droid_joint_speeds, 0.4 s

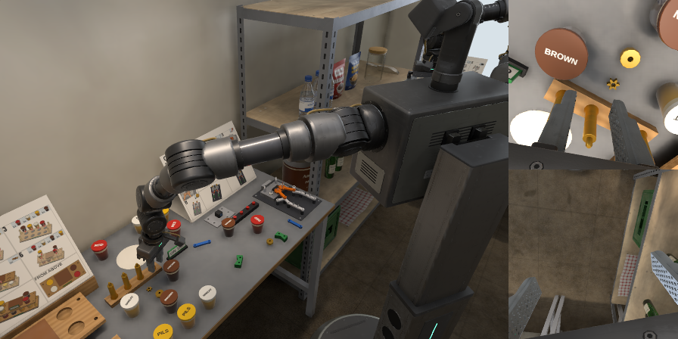R joints 141 44 -121 131 -72 31 -150, 399 -301 477, 0 0 -100, 63 78 0, 110. L joints 40 89 -90 72 -34 8 130, 255 773 104, 9 10 -99, -76 65 0, 34. Torso joints 896. Base. Camera -587 713 983, 79 -27 -55, -33 -95 -1

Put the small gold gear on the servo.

[0.00, 0.01, 0.00, 0.01, 0.00, 0.00, 0.00, 0.00, -0.16, -0.15, -0.07, -0.31, 0.23, 0.11, 0.33, 0.69, 0.000, 0.000, 0.000, 0.000]
